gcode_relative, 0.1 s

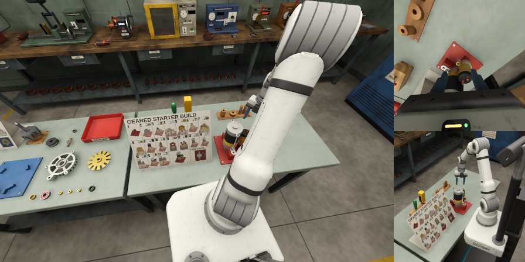R 415 -276 203, -3 17 -98, -81 -58 -8, 56. Base. Head -15 53. Camera -5 131 782, 58 -15 -80, -26 -97 0

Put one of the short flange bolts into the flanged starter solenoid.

G91 G1 X17.3 Y-14.1 Z-8.0 A-0.6 B-2.5 C6.1 S56.1
